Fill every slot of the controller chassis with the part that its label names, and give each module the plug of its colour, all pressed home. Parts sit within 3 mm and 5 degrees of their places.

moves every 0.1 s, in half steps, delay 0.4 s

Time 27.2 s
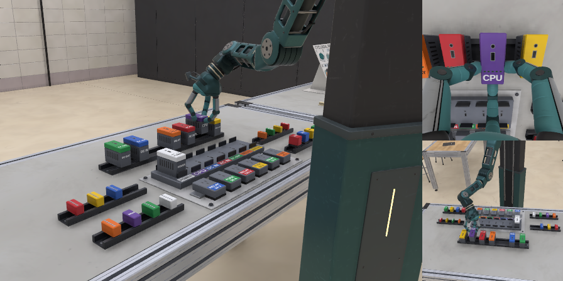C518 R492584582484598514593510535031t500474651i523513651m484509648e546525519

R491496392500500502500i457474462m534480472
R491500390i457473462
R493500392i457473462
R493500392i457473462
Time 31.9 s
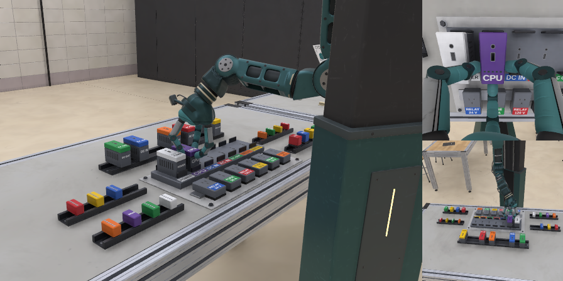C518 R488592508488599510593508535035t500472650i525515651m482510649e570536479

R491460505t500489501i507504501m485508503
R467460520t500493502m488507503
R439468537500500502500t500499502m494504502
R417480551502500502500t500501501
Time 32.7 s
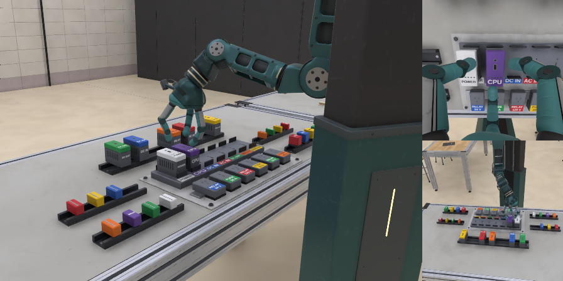C518 R479582513487599511593509536057t500462652i532518652m469518652e563536482

R419516551t500498501i503502501m497502502
R441524537502500504500
R465526522
R487520509
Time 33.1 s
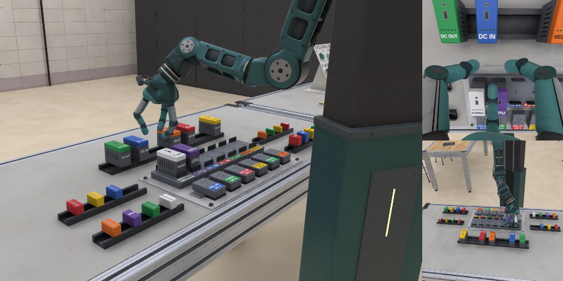C518 R460583525486598512593509535038t500471650i523513650m477513649e545533492

hold
hold
hold
hold
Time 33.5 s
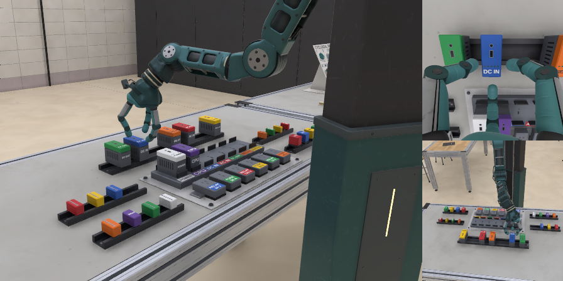C518 R448588532485598513593510535051t500466652i529517652m471517653e532528499

hold
R500514496
R501528494t500503500i498499500m503498500
R503532494t500508500i493496500m508495500
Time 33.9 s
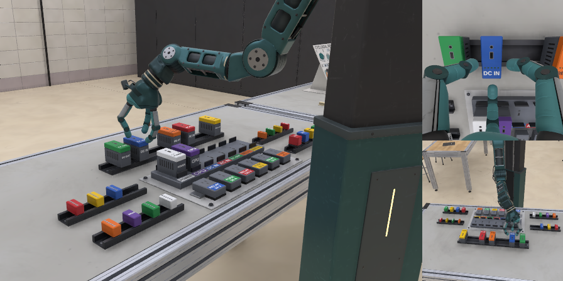C518 R449588532484598513593511535051t500466652i529517652m471517653e532528499

R500526500t500512500i490494500m510494500
R500516500t500505500m505497499
R500508500t500507497i491495496m509495496
Rt500522489i473484484m525485484
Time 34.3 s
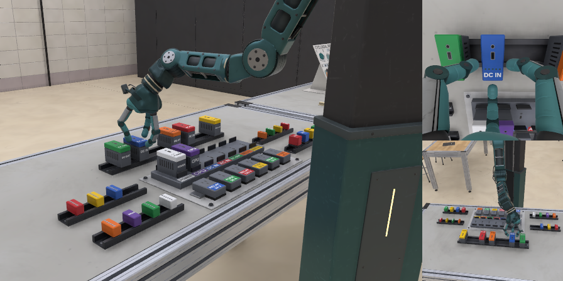C518 R449592531484598513593510535045t500469653i527516652m474515653e532528499

R500506500t500535479i459477468m538478469
Rt500539475i455474461m540477464
Ri455474461
hold
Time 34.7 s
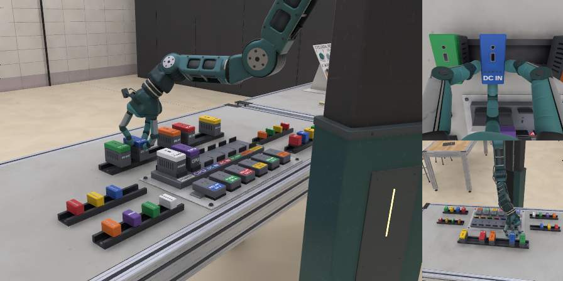C518 R449594531484598513593511535035t500473652i524514653m481511651e532527499

Rm538478466
R502498500
R502482500
R504460500t500536478i457474464m536480470
R517436496t500531483i462477472m530483478
R537422490t500528485i465479476m527485481
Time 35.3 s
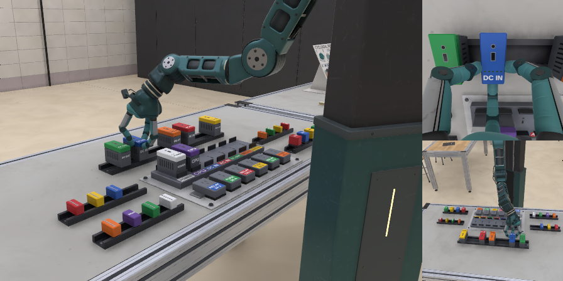C518 R448594531484598513593511535031t500475651i523514652m484509650e532527499

R560428483t500531482i462476471m531483477
R581444477502500500500t500535479i458474466m535481472
R594464473t500538476i455473460m538479467
R598476473i455473460
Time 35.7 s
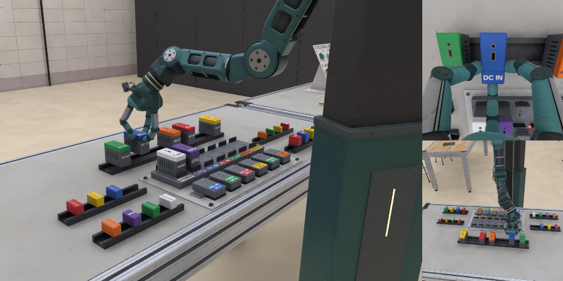C518 R450587531484598513593511535031t500475651i524514652m484509650e534529498

R600488474i456473460
R600496472500500500500i456473460m537479467
R596506473i456473460
R587516476i456472460m537479468
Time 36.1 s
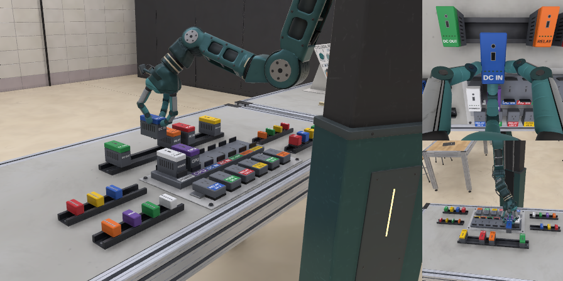C518 R468574526483598514593511535030t500475651i523514652m484509650e551535490

R567540482i456472460m537479468
R544560487500500500500i456472460m537479468
R521562494i456472460m537479468
R506548499t501538475i456472459m537479468
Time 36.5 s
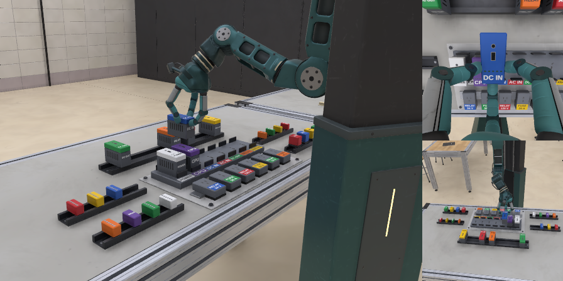C518 R488574520483598514593511535030t500475651i523514652m484509650e568536479

R500526500i456472459m537479468
Ri456472459m537480468
R500500500i456472459m537480468
Ri456472459
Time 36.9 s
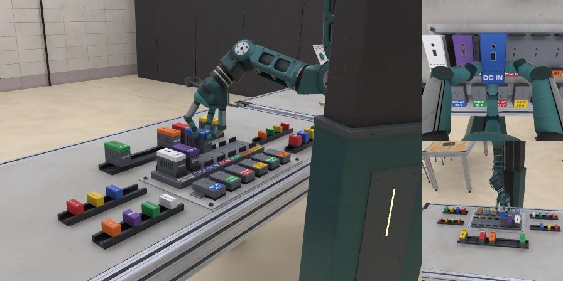C518 R496585518483598514593511535030t500475651i523514652m484509650e573535474

Rt501538475i456472459m537480469
R500500500500500498500t501538475i456471459m537480469
R500502500498500496500t501538475i456471459m537480469
R500510498498500496500t501538475i456471458m537480469
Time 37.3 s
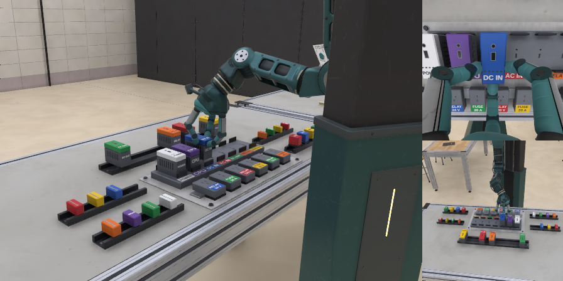C518 R496587518483598514593511535030t500475651i523514652m484509650e573535474

R500518498t501538475i456471458m537480469
R500520500t501538475i456471458m537480470
R498516502498500498500t501538475i456471458m536480470
Rt501538475i456471458m536480470
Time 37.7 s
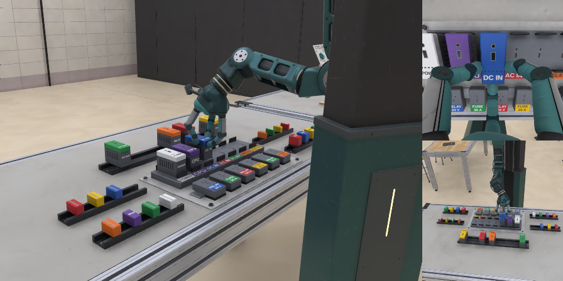C518 R496588518484598514593510535030t500475651i523514652m484509650e573535475

R500510502t501537476i456471459m536481471
Rt501537476i456471458m536481471
Rt501537476i456471458m536481471
Rt501538476i456471458m536481471
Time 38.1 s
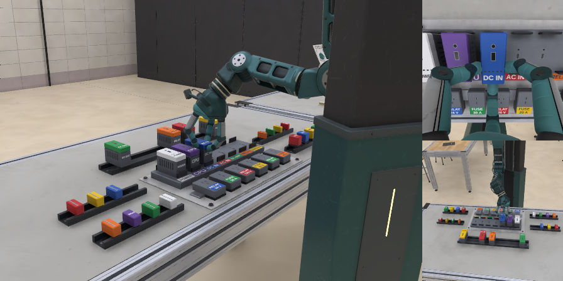C518 R496591518486598513593509535030t500475651i523514651m484509650e572535476

R498514502498500498500i456471458m536481471
R498522504497498496500t501538475i456471458m536481471
R498528504t501538476i457471460m536481472
R498530504t500537476i456474463m538478464
hold
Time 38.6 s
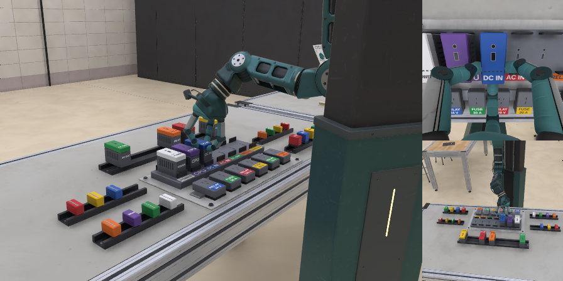C518 R496591518486598513593509535030t500475651i523513651m484509650e572535476

hold
hold
R496512503t500529484i464479475m529483477
R498506502t500511496i486492494m511493494
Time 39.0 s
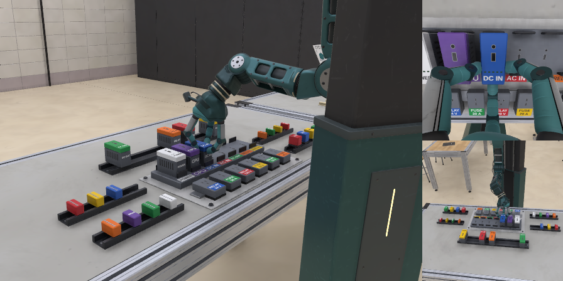C518 R496593518486598512593509536029t500475651i523514651m485509649e571535476

R498502502t500499500i500500501m500500501
R498502502498500498500t500499500m499500500
R498500500t500499500i501500500m499500500
R498500500t500498500m499500499
